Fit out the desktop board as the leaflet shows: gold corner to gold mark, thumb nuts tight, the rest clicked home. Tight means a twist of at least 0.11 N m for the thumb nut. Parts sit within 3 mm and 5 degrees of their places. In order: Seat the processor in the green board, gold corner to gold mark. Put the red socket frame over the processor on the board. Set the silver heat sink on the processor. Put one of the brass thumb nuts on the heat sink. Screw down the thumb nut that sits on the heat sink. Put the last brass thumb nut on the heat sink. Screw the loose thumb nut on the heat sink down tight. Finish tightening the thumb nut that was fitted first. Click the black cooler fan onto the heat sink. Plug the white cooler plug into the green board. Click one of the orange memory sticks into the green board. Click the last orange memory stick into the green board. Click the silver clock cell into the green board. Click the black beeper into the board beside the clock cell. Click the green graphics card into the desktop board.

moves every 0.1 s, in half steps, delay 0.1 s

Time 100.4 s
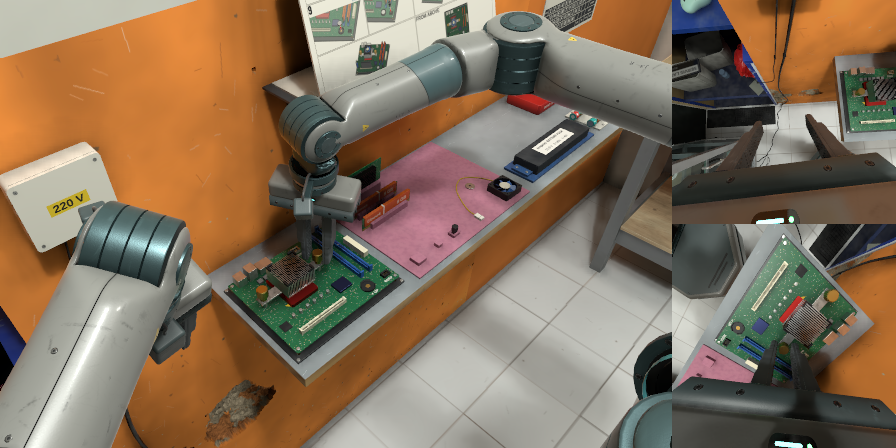C542 R492662411497599512402495518025e570588443 L446637343473593526568499574078e460589242

R502498500503374484500
R502498500503374484500
R502498498505374484500
R502496500505374486500
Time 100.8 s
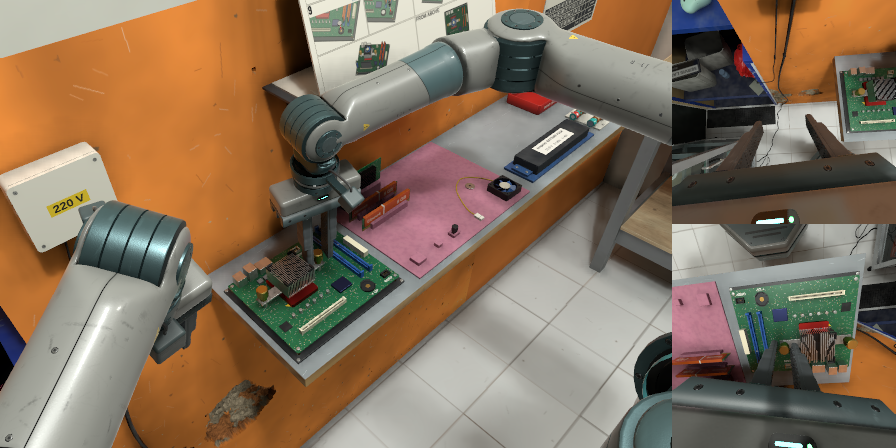C542 R492662411497599511417504444025e570587443 L446637343473593526568499574078e460589242

R502496500503374486500
R504496500503374486500
R504498500503374484500
R504498500505382486500
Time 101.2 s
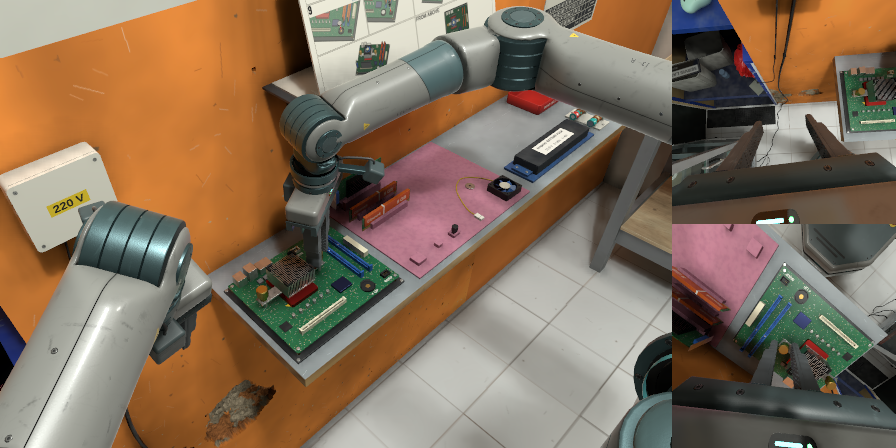C542 R492662411497599511480511403025e570586443 L446637343473593526568499574078e460589242

R502498500503418490500
R502498498502458496500
R502498500500488498500
hold
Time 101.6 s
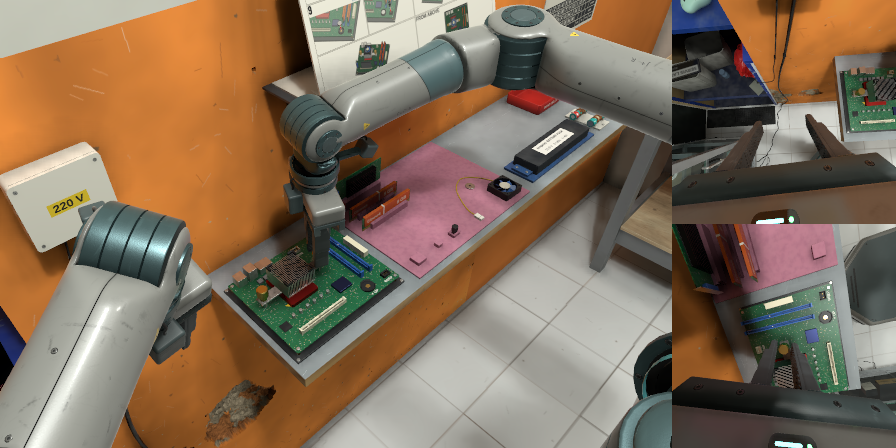C542 R492662411497599512535512407025e570586443 L446637343473593526568499574078e460589242

hold
R504498498500542506485
R504498498497586512500
R504498500497618514500
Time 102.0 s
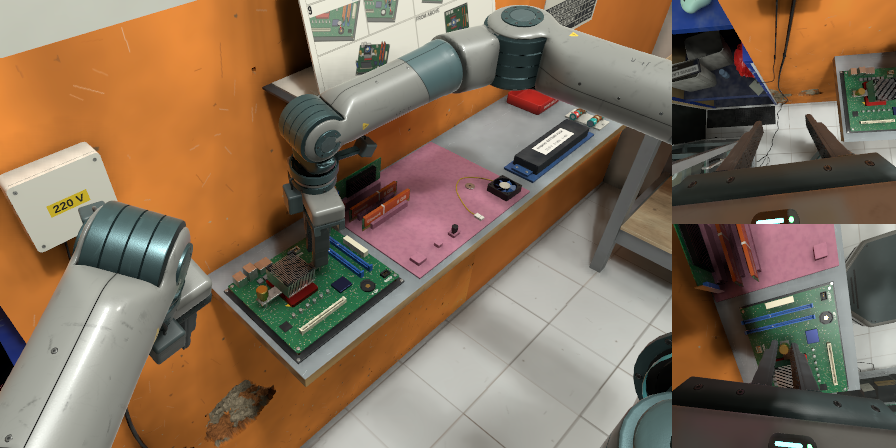C542 R492662411498599512535512407023e570586443 L446637343473593526568499574078e460589242

R504498500497626516500
R504498500499626514500
R504498500499626516500
R504498500497626514500
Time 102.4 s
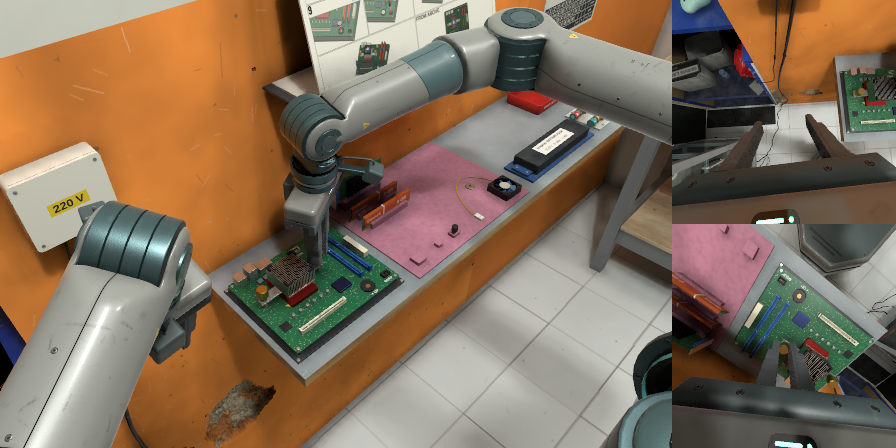C542 R492662411497599511458509410017e570587443 L446637343473593526568499574078e460589242

R504498500497626516500e494498496
R504498500497626514500
R504498500497626514500
R504498500497626516500
